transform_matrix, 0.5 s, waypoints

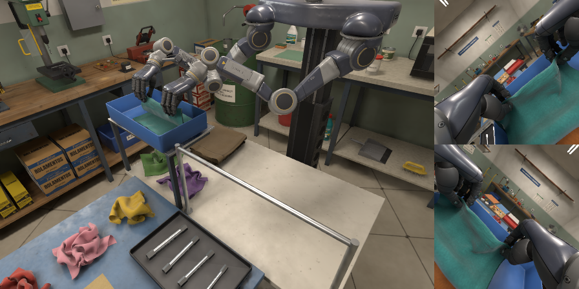R 604 -370 402, 33 11 -94, 89 29 35, 0, tips 16 38 124, 17 55 126, 5 52 126, -12 51 120, -28 49 109. L 601 -211 402, 34 -6 -94, -92 17 -35, 0, tips 16 -40 123, 22 -57 126, 3 -55 125, -13 -49 122, -27 -51 109. Base. Camera 1056 517 845, -55 -59 -58, -71 71 -5
right matrix: -0.309 0.890 0.334 0.604 0.951 0.291 0.106 -0.370 -0.003 0.351 -0.937 0.402; gripper: 0.000; thumb: 0.016 0.038 0.124; index: 0.017 0.055 0.126; middle: 0.005 0.052 0.126; ring: -0.012 0.051 0.120; little: -0.028 0.049 0.109
left matrix: -0.181 -0.921 0.344 0.601 -0.984 0.171 -0.059 -0.211 -0.005 -0.349 -0.937 0.402; gripper: 0.000; thumb: 0.016 -0.040 0.123; index: 0.022 -0.057 0.126; middle: 0.003 -0.055 0.125; ring: -0.013 -0.049 0.122; little: -0.027 -0.051 0.109
base: 0.000 0.000 0.000

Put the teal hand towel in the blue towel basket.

right matrix: -0.305 0.901 0.309 0.633 0.952 0.290 0.093 -0.368 -0.006 0.322 -0.947 0.366; thumb: 0.019 0.066 0.112; index: 0.019 0.037 0.119; middle: 0.005 0.042 0.121
left matrix: -0.180 -0.932 0.314 0.633 -0.984 0.170 -0.060 -0.209 0.002 -0.320 -0.947 0.367; thumb: 0.019 -0.064 0.112; index: 0.020 -0.041 0.119; middle: 0.004 -0.046 0.121; ring: -0.013 -0.050 0.122
